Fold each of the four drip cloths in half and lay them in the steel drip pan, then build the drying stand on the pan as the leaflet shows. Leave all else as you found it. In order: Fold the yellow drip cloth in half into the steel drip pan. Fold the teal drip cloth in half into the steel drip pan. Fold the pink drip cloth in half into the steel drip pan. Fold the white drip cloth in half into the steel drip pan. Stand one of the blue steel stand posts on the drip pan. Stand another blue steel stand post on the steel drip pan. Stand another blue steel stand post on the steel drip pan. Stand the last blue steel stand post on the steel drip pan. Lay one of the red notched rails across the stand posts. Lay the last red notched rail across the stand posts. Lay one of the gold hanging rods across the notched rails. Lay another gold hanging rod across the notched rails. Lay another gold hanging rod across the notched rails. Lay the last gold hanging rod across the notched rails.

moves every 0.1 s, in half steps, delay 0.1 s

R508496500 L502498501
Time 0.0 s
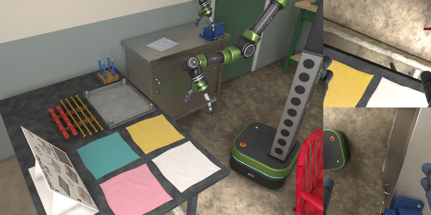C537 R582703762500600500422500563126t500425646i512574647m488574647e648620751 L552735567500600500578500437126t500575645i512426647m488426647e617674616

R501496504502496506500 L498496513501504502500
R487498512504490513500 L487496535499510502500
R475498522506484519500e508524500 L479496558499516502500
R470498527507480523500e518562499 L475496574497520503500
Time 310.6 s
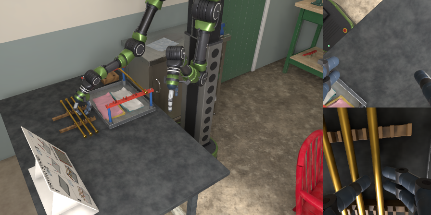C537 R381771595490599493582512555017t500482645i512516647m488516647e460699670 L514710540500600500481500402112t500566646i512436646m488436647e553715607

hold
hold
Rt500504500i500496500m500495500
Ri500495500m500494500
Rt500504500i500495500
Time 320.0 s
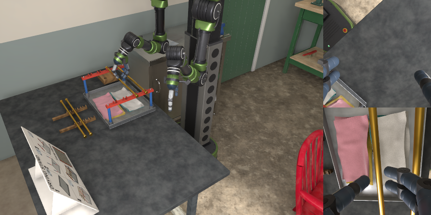C537 R438729633490599493582512555021t500481646i512519647m488519647e499716711 L514710540500600500481500402112t500566646i512436646m488436647e553715607

R501498502
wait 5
R501500502
hold
hold
R490498495
R480496487i500499500m500499500
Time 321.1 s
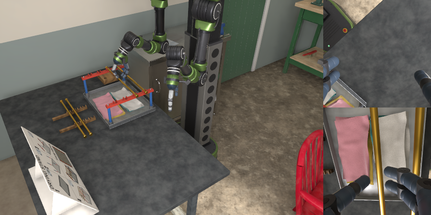C537 R438728633490599493582512555021t500481646i512519647m488519647e499716711 L514710540500600500481500402112t500566646i512436646m488436647e553715607

R467492478
R461492474
R456492471
R453492468t500501500
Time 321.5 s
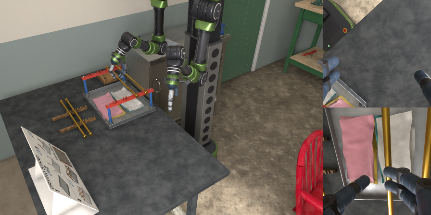C537 R433728629490599493582512555020t500481646i512518647m488518647e495716704 L514710540500600500481500402112t500566646i512436646m488436647e553715607

R449492467
R444494466
R441496463
R438498459i500499500m500499500
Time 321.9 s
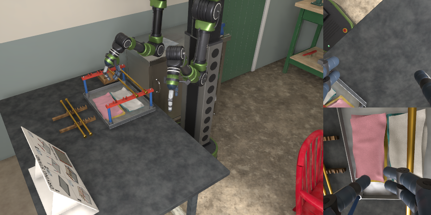C537 R424727623490599493582512555019t500482646i512518647m488518647e489714697 L514710540500600500481500402112t500566646i512436646m488436647e553715607

R433500457
R429502456
R426506453
R422508452t500501500
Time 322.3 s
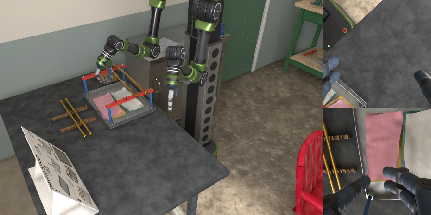C537 R413727616490599493582512555018t500482646i512517647m488517647e481712688 L514710540500600500481500402112t500566646i512436646m488436647e553715607

R422510452
R422512452
R424514453
R424516453
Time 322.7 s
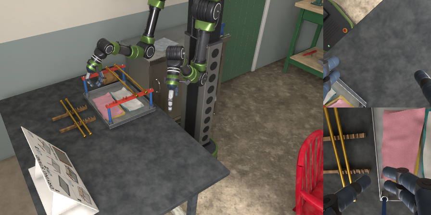C537 R400729607491599493582512555017t500482646i512517647m488517647e472707680 L514710540500600500481500402112t500566646i512436646m488436647e553715607

R429518456
R434522459
R442524465
R449526467
